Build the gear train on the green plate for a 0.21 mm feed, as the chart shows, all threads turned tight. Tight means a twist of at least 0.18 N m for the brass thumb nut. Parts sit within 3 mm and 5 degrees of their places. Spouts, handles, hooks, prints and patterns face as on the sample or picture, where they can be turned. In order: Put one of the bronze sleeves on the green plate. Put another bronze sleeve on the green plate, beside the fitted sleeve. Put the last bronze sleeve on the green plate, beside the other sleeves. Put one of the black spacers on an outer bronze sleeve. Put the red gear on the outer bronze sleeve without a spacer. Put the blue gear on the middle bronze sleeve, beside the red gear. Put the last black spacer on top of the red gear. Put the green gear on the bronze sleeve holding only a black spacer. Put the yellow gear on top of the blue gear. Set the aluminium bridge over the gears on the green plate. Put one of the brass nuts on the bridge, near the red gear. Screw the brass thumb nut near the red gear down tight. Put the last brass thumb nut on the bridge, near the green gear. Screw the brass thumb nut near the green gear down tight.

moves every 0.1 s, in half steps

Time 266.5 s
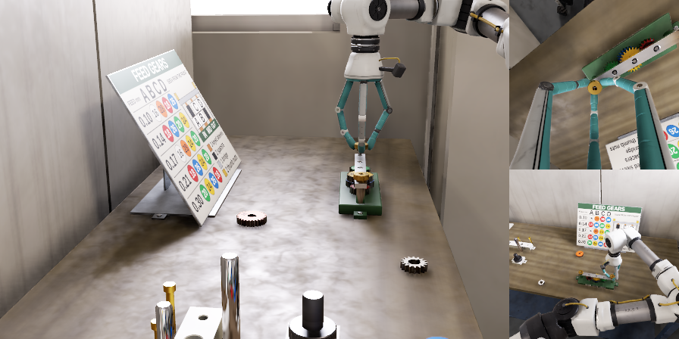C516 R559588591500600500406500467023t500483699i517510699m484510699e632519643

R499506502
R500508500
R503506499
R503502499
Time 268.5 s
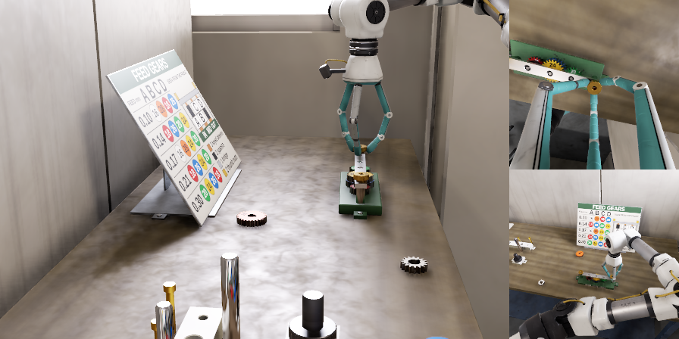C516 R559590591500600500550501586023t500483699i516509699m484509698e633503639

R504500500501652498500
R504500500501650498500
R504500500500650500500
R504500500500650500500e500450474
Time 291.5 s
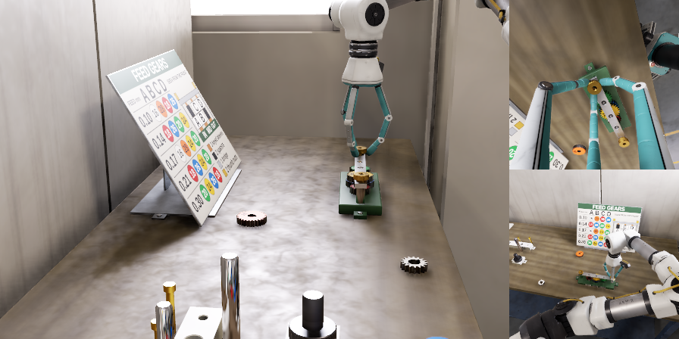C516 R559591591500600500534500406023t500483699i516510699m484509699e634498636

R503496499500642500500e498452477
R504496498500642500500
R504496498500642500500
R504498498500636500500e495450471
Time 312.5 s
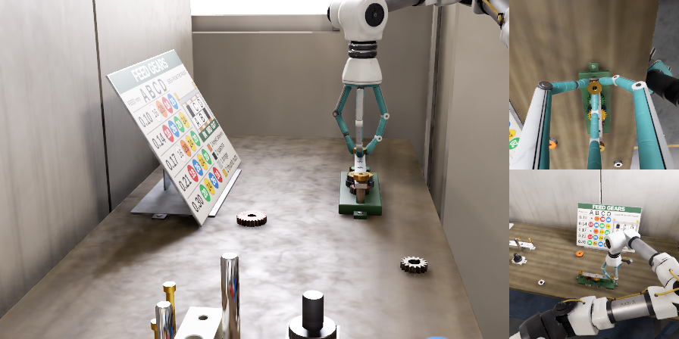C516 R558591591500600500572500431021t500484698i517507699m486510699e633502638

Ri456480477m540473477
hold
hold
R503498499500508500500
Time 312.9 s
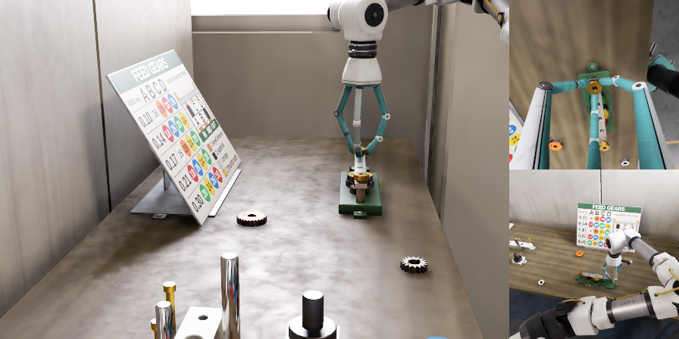C516 R558591591500600500568499427021t500484698i516508699m485510699e633502638

R503498499500516500500
R503498499500522500500
R504498498502522501500
R504498498502516501500
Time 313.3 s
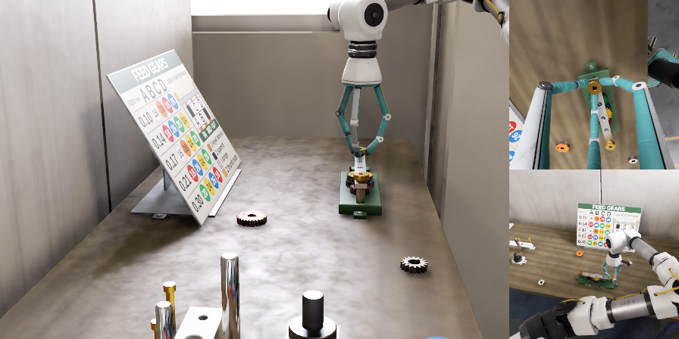C516 R558591591500600499560499420021t500484698i516508699m485510699e633500638

hold
hold
hold
R503498499500510500500i456480477m540473477
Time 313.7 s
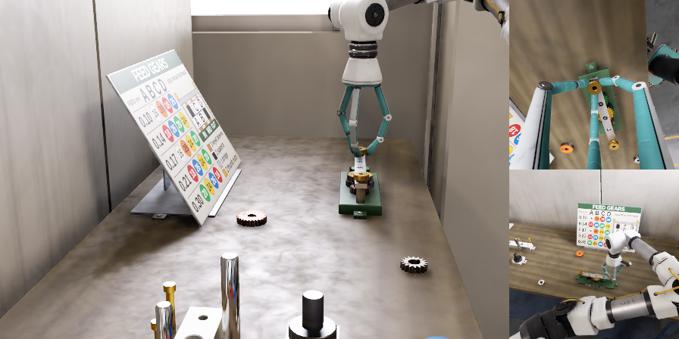C516 R558591591500600500557500418021t500484698i516508699m485509699e633500637

R503498499500520500500
R503498499500528500500e498500499
R501498498500526500500
R501498498500518500500
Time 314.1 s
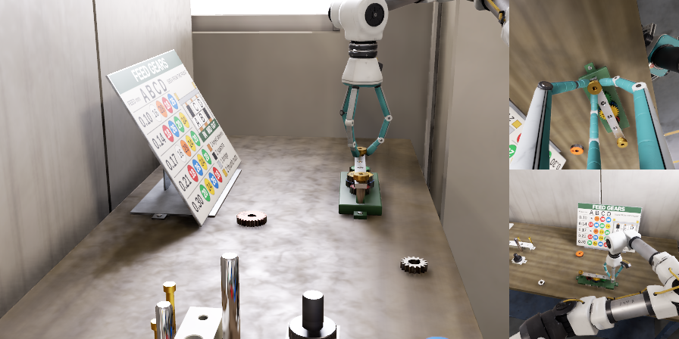C516 R558591591500600499545499411021t500484698i515509699m485509699e633499637

hold
R502498497502504501500
hold
hold
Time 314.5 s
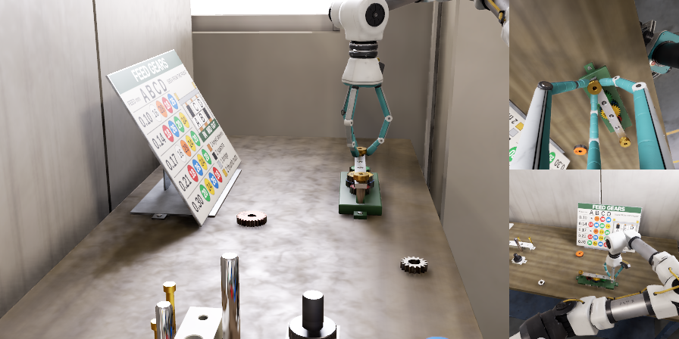C516 R559591591500600500542500409021t500484698i515509699m485509699e633499637

hold
R501498498500510500500
R501498498500522500500
R501498498500530500500
R501498498500530500500
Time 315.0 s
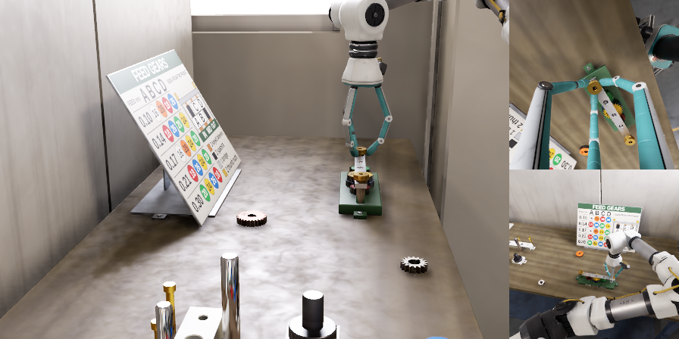C516 R558591591500600500533500406021t500484698i515509699m485509699e633498636

R501498498500522500500
hold
hold
hold
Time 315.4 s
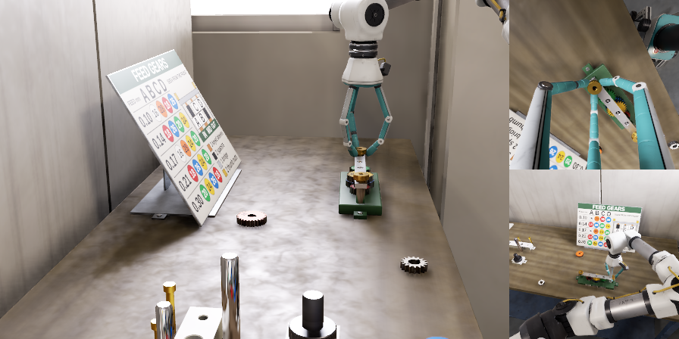C516 R559591591500600499524499403021t500484698i515509699m485509699e634497636

R502498497500512500500
R502498497500524500500
R501498498500532500500
R501498498503534499500e494496498
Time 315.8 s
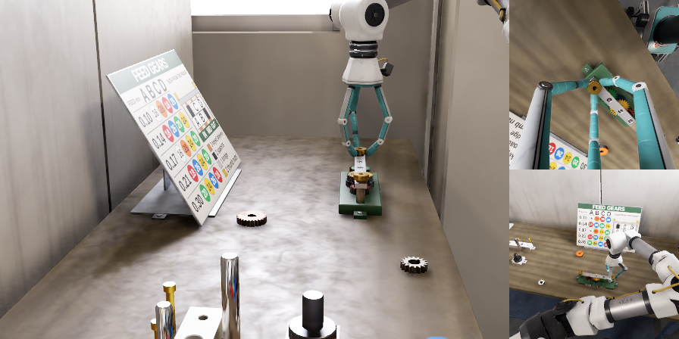C516 R559591591500600499514499401021t500484698i515509699m485509699e634496635

R501498498503524499500t500530487i456479476m541474476
hold
R501498498500504500500
hold
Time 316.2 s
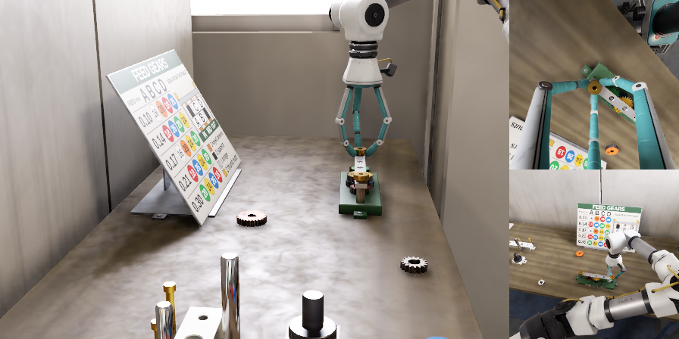C516 R559591591500600500503500400021t500484698i515509699m485509699e633495635

hold
R501498498500512500500
R501498498500526500500
R501498498500536500500
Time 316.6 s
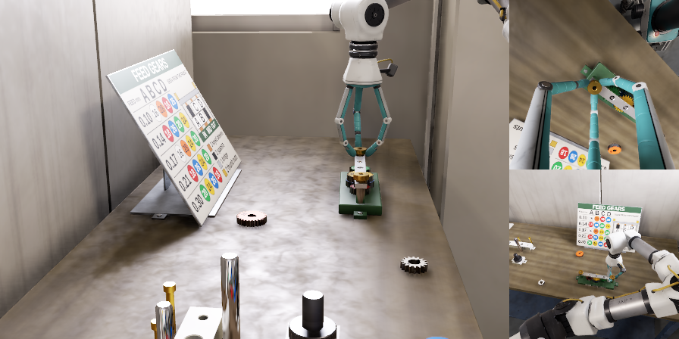C516 R559591591500600500497500400021t500484698i515509699m485509699e633495635

R501496498500536500500
R501496498500526500500
hold
hold
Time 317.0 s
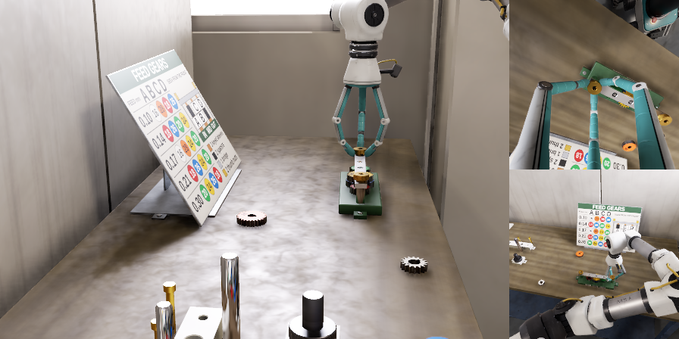C516 R559591591500600499480499402021t500484698i515509699m485509699e633493634

hold
R501496498502510501500
R501496498502518501500
R501496498502526501500
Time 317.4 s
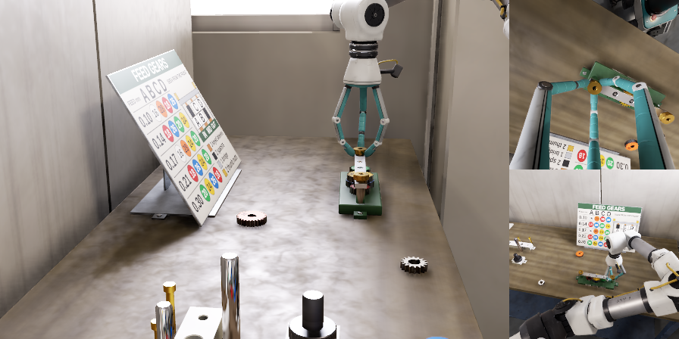C516 R559591591500600500476500403021t500484698i515509699m485509699e634492633

R501496498500528500500
R501498498500528500500t500530488m543475476
R501498498500526500500
R501496498500518500500
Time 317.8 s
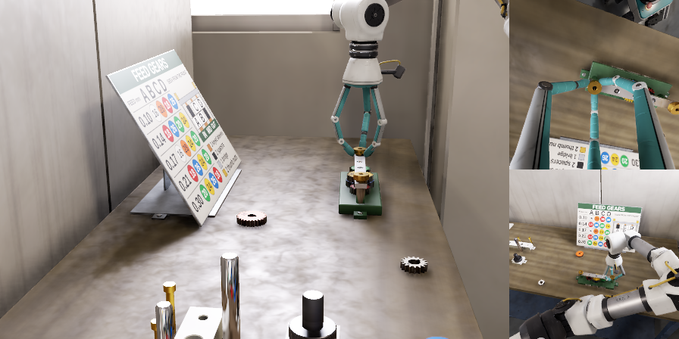C516 R559591591500600500460500408021t500484698i516508699m486510699e633490632

R501498498500510500500
Ri454482476m541473476
hold
hold
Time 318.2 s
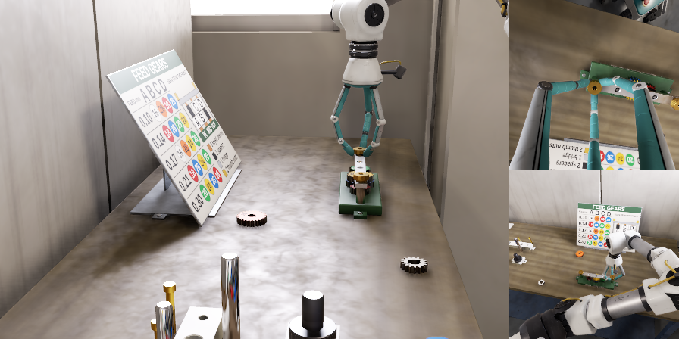C516 R559591591500600500456500410021t500484698i515509699m485509699e633489632

R501498498500510500500
R501496498500520500500e496500500
R501496498500528500500
R501496498502530501500
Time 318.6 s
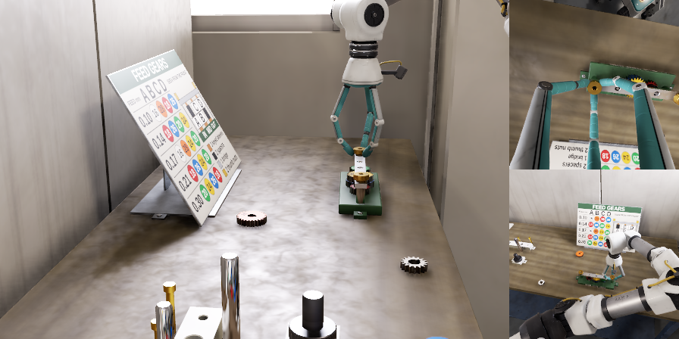C516 R559591591500600499448500414021t500484698i515509699m485509699e633489632

R501496498502530501500
R501496498500528500500
R501498498500520500500
hold
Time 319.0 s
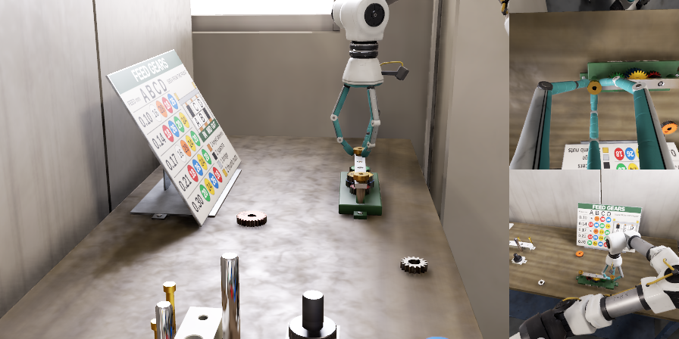C516 R559591591500600500435500424021t500484698i515509699m485509699e633486630

hold
hold
R501496498500498500500t500522492i465485484m533480484
R501496498500494500500t500508498i488495496m512493496
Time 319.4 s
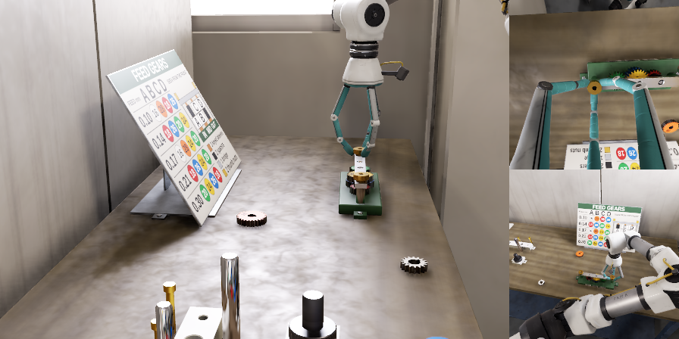C516 R559591591500600500435500424022t500483698i515509699m485509699e633486630

R501498498500486500500t500499500i501500500m499500500
R501498498500470500500t500499500m499501500
R501498498500438500500t500499500i501501500m499501500e495534518
R501498498500404500500t500499500i501501500m499501500
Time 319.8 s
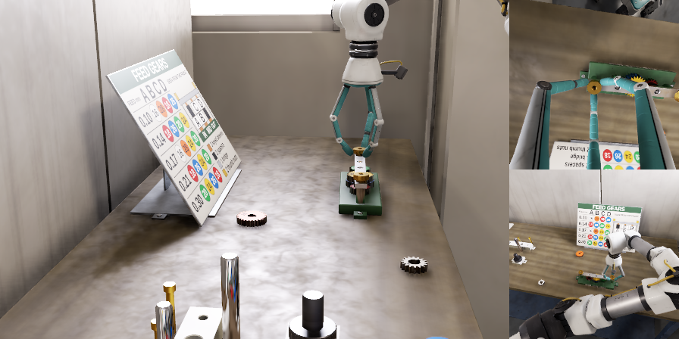C516 R559591591500600499454500411027t500481699i517511699m482510699e633488631

R501498498502380501500t500497500i503501500m498502500
R501498498502372501500t500497499i503501500e496554528
R501498498502370501500t500498500m497502500
R503498499500368500500t500498501i502501500
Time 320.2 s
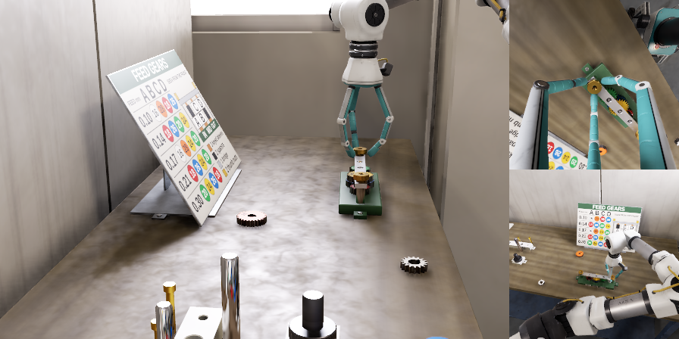C516 R558591591500600500527500404034t500477698i520512699m479512699e633497636

R503498499500368500500t500498501e495546518
R504498498500376500500
R505498496502412501500m503505500
Rm503506500
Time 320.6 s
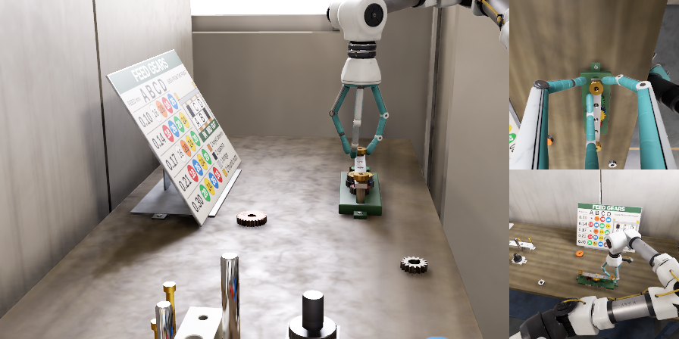C516 R557591591499600500580500440037t500476699i521513699m475503699e633503639

Rm505511500
R509496496501496498500m505514500
Rm506516501
Rm504512501
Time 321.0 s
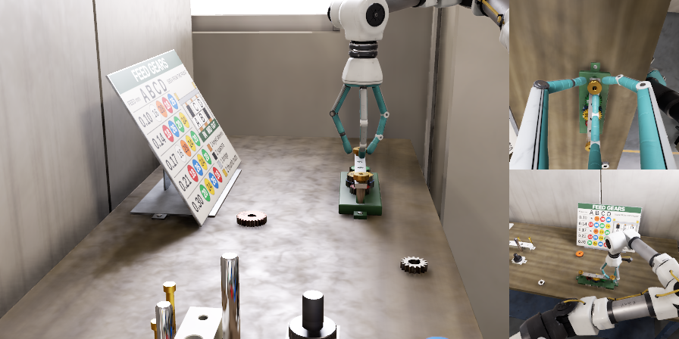C516 R558591591500600500582500443037t500476699i521513699m481517699e633503639

Rt500501501i499499501m501499501
Rt500504500i497498500m501494500
Rt500504500i496498500m501493500
Rt500505500i495497500m502495500
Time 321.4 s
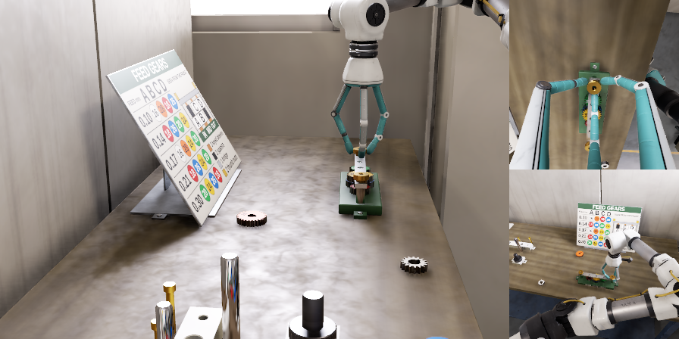C516 R559591591500600500582500443029t500479699i518511699m482512699e633503639

Rt500504500m503497500
Rt500505500i496498500m503497500
Rt500499500i500500499m504497500
Rt500512496i484491494m515491495
Rt500526490i468481485m530482486
Rt500536484i456475476m542475476
Ri457475476
R503498499500502500500t500533485m541476477
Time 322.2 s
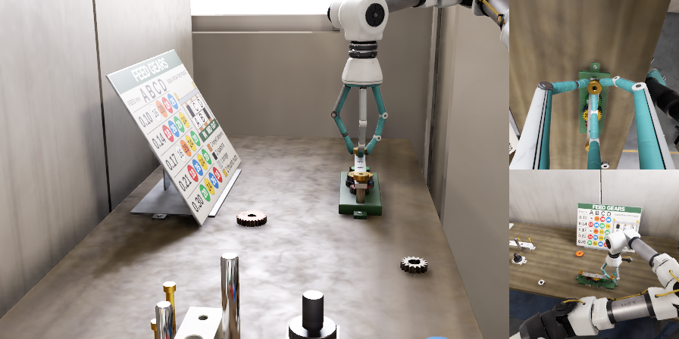C516 R558591591500600500582500443022t500484698i515510699m485509699e633503639

R503498499500506500500
R503498499500518500500i458474476
R504498498500530500500
R504496498500538500500e498496499
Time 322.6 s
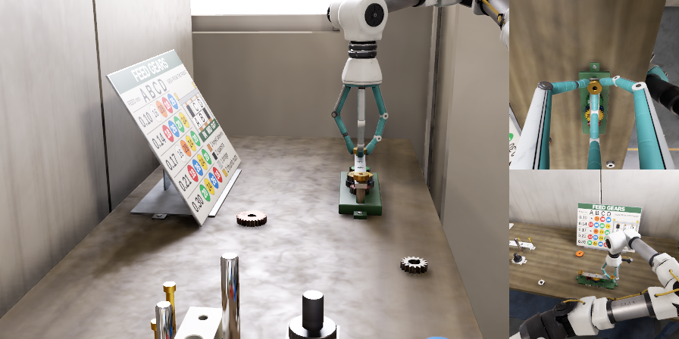C516 R558591591500600500577500436022t500484698i516508699m486510698e633503638

R504496498500538500500
R503498499500528500500t500532486i456478476m539473477
hold
Ri453481476m536471478
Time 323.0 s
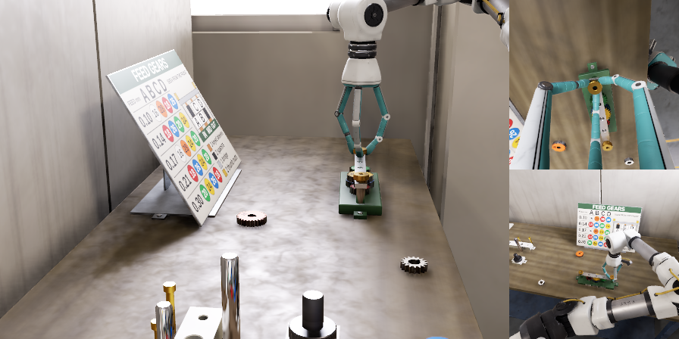C516 R558591591501600500565499424021t500484698i517506699m487512698e633502638

hold
R504496498
R504496498502502501500m537470478
R504496498502514501500
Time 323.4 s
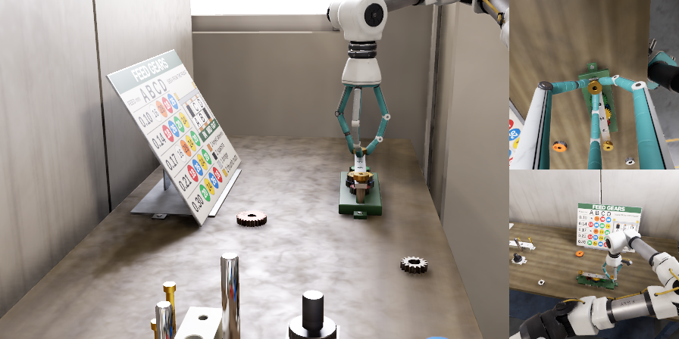C516 R558591591501600500564500423021t500484698i517507699m487512698e633502638

R504496498500524500500i453481476m537470478
R504496498499522502500
hold
Ri453482476m536469478
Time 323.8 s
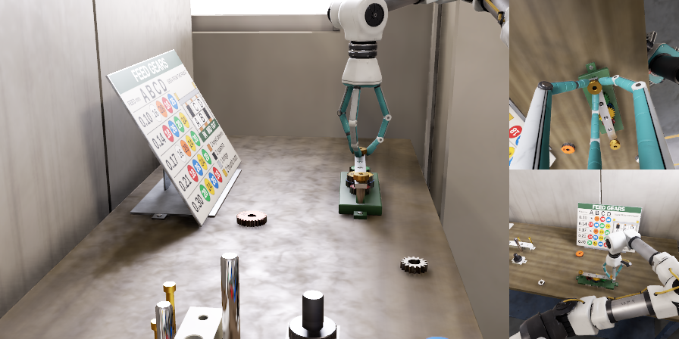C516 R558591591500600500555500417021t500484698i516507699m486511698e633500638

R503496499500502500500
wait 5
R504496498
hold
hold
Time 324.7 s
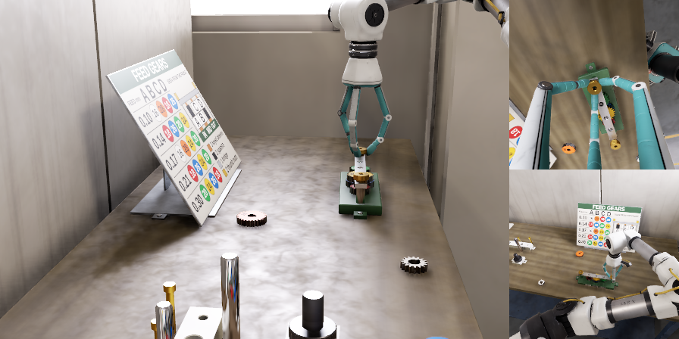C516 R559591591500600500555500416021t500484698i515508699m485510698e633500638

R504496498500508500500t501532487i453482476m538470477
R504496498500516500500
R504496498500522500500
R504496498500524500500
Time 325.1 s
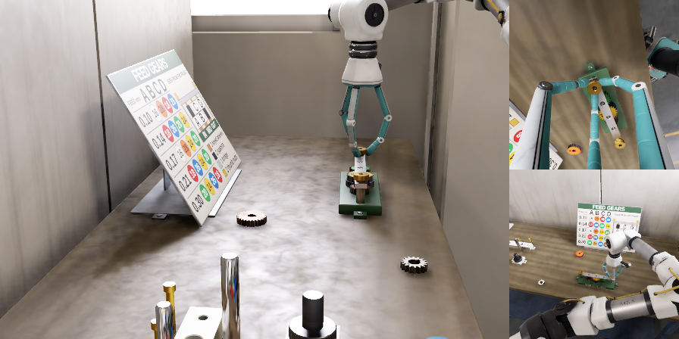C516 R559591591500600500548499412021t500484698i515508699m485510698e633499637

R504496498500524500500
R504496498500524500500
hold
hold
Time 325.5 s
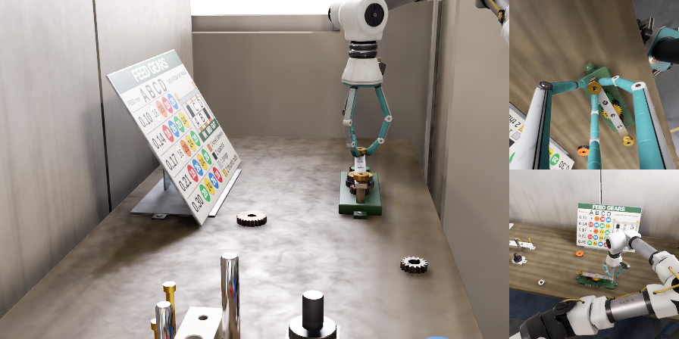C516 R559591591500600500537499407021t500484698i515508699m485511698e633498637

R503496499502504501500t501532487i453484476m537469477
hold
hold
hold
R504496498500506500500e498510503
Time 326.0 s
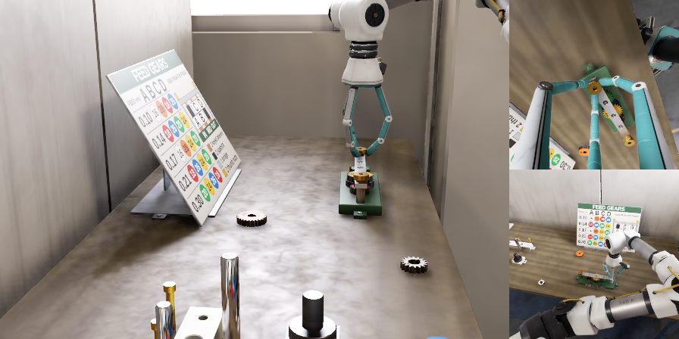C516 R559591591500600500537500407021t500484698i515508699m485511698e633498636

R504496498500512500500
R504496498500516500500t501531487i452484475m537468476
R503496499500516500500
R503496499500512500500
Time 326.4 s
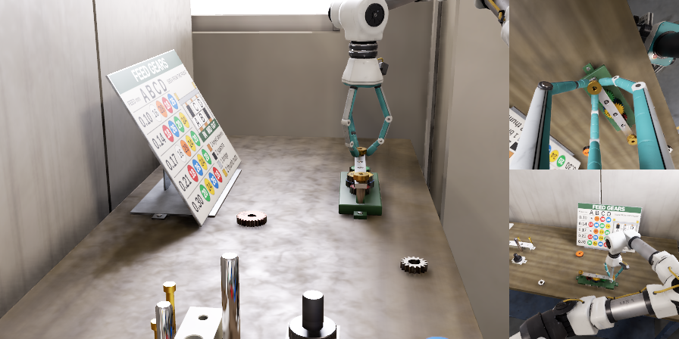C516 R559591591500600500530500405021t500484698i515508699m485510698e633498636

hold
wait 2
Rt500516495i475491491m520483491
Rt500499500i500500501m500500501
Ri501501500m499500500
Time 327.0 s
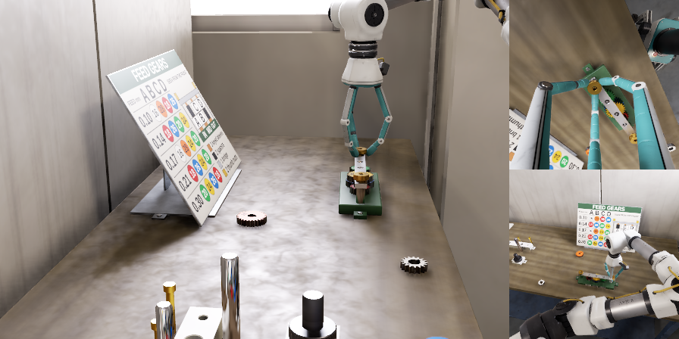C516 R559591591500600500528500404023t500483698i516508699m485512699e633498636

R504496498t500499500i501501500m499500500
R501490498t500499499i501501499m499500499
R501482498t500498500i501502500m498500500
R501474498t500497500i502502500m497501500
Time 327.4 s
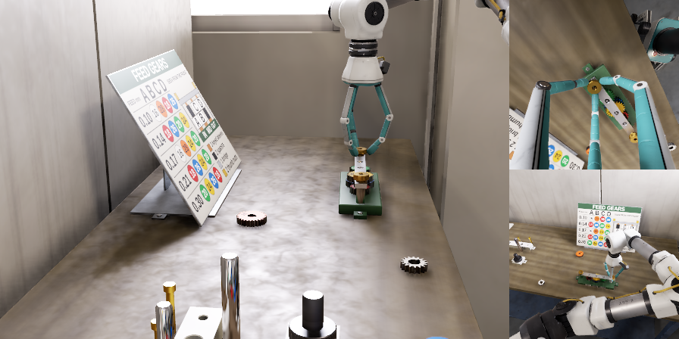C516 R559590591501600500527500404028t500480698i518509699m483513699e634497636

R503474499i502502500m498500500
Rt500497501i503502500m498500500
R501490498m498499500
Rt500498501
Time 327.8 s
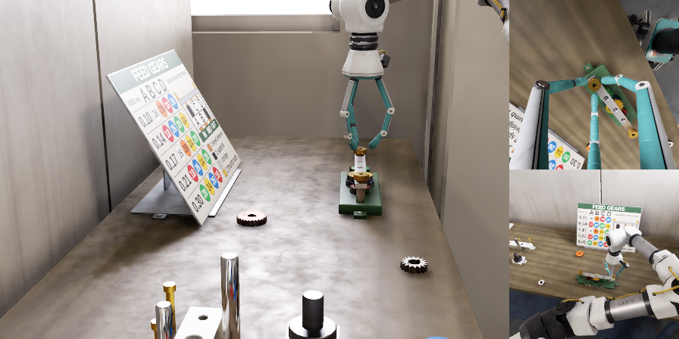C516 R559587591500600500527500404034t500477699i521512699m480513699e634497636

Rt500498500
Ri500501500m499500500
Rt500499500
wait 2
R503500499
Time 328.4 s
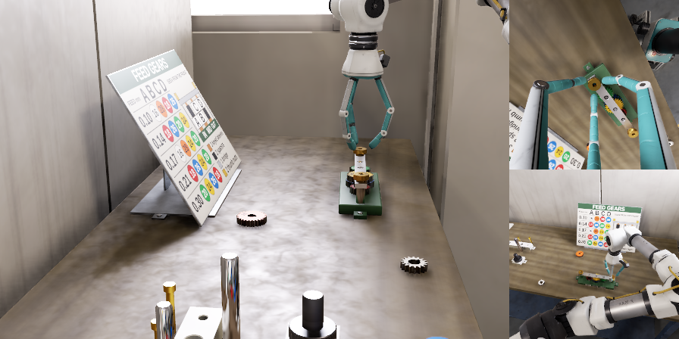C516 R559587591500600500527500404037t500475699i521513699m479512699e634497636

hold
hold
hold
R502486497t500497500i503502500m497502500
R505474496t500494500i506503500m494503500
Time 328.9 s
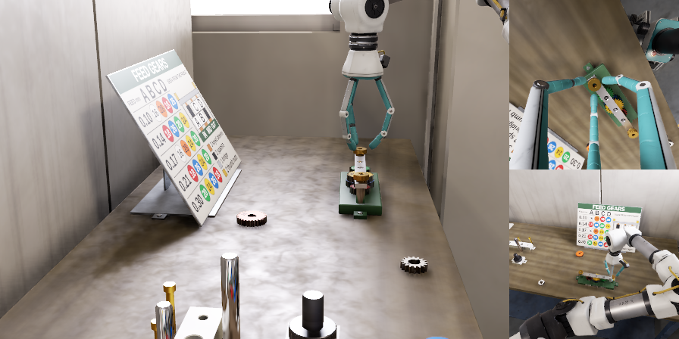C516 R559587591500600500527500404038t500474699i522513699m478513699e634497636

R516452489
R531434484e527508505
R547428475e530532516
R556432471e527552524
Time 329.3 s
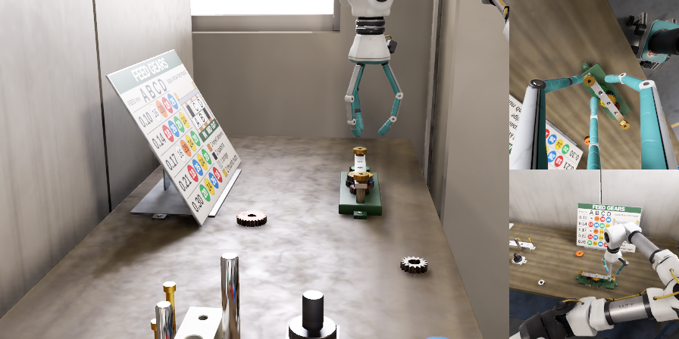C516 R563577589500600500527500404050t500469699i527516699m473515699e639497636

R549450474e519542519
R538466481
hold
R510492495
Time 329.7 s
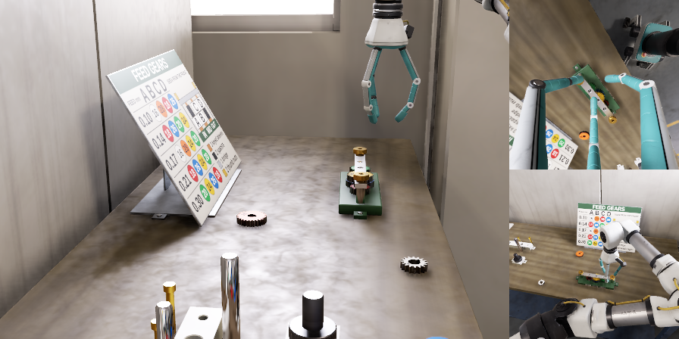C516 R570570586500600500527500404050t500469699i527516699m473515699e642502638

hold
hold
hold
hold
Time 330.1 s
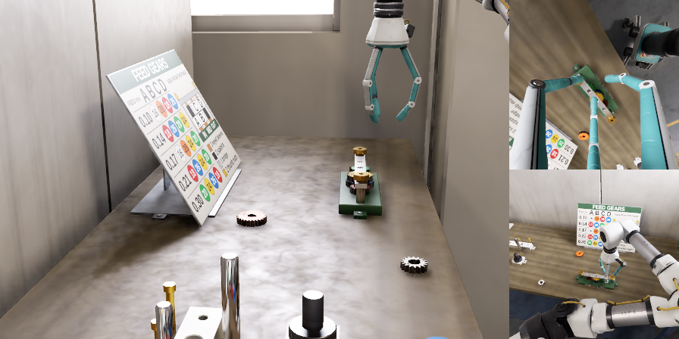C516 R570570586500600500527500404050t500469699i527516699m473515699e642502638

hold
hold
hold
hold
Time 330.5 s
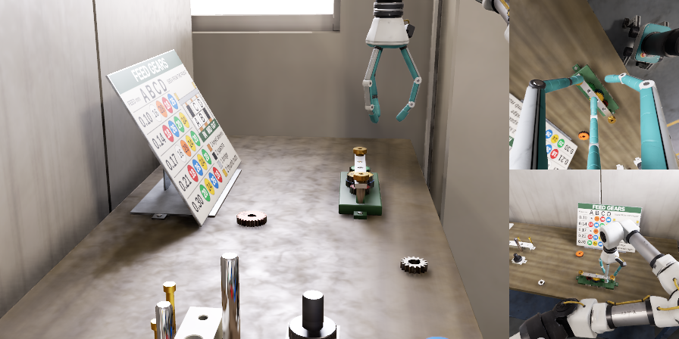C516 R570570586500600500527500404050t500469699i527516699m473515699e642502638

done
